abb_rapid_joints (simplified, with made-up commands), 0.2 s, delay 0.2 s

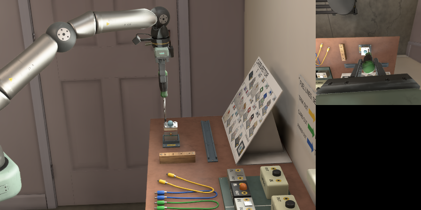R joints -8 55 -28 42 23 87 21, 727 -21 256, 0 1 -100, 52 86 1, 34. Torso joints 579. Base. Camera -308 -1557 845, 51 78 -35, 82 -56 -5
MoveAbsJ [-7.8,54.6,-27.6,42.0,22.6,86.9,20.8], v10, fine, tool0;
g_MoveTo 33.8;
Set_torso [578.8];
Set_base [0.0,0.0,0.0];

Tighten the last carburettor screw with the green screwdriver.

MoveAbsJ [-10.2,56.5,-35.3,41.0,29.0,88.0,72.5], v200, fine, tool0;
g_MoveTo 28.3;
Set_base [0.1,0.0,0.0];
